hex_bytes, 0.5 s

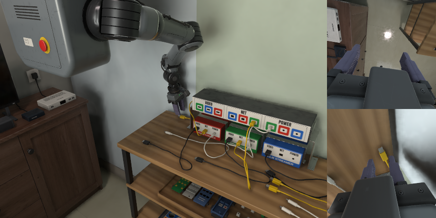R 58 652 1226, 19 98 8, 61 -18 77, 34. L -416 345 1357, 0 100 0, 80 0 -60, 94. Base. Camera 704, -2 46 89, 100 5 0

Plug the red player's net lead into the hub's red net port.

7D38299957C37D8836CFF800800800800800800000800800800
